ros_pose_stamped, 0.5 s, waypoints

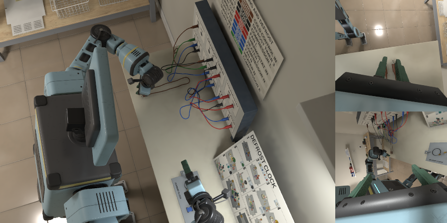R 407 -232 388, 2 84 -55, 23 -54 -81, 110. L 334 339 58, -35 26 -90, 36 92 13, 23. Base. Camera 257 -527 1623, 10 41 -91, 96 -29 -2
right_pose: {position: {x: 0.4067, y: -0.2320, z: 0.3876}, orientation: {x: -0.874, y: -0.098, z: -0.062, w: 0.472}}
right_gripper: {position: 0.1100}
left_pose: {position: {x: 0.3342, y: 0.3393, z: 0.0578}, orientation: {x: -0.169, y: -0.960, z: -0.101, w: 0.200}}
left_gripper: {position: 0.0233}
base: {forward: 0.0000, left: 0.0000, turn_left: 0.000}

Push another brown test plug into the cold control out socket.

right_pose: {position: {x: 0.4066, y: -0.2319, z: 0.3877}, orientation: {x: -0.874, y: -0.098, z: -0.063, w: 0.472}}
left_pose: {position: {x: 0.3732, y: 0.3577, z: 0.0396}, orientation: {x: -0.169, y: -0.960, z: -0.101, w: 0.200}}
